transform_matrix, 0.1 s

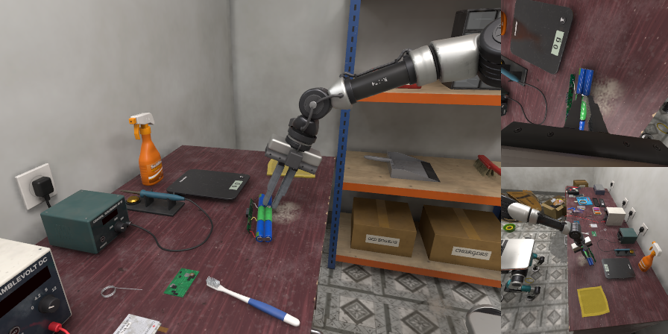R 743 -221 34, 37 9 -93, -90 -21 -38, 14. Camera 576 486 440, 27 -88 -39, -96 -29 -3
matrix: 0.226 -0.902 0.367 0.743 -0.974 -0.209 0.086 -0.221 0.000 -0.377 -0.926 0.034; gripper: 0.014

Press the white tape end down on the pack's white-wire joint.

matrix: 0.227 -0.932 0.283 0.740 -0.974 -0.219 0.060 -0.222 0.006 -0.289 -0.957 0.030
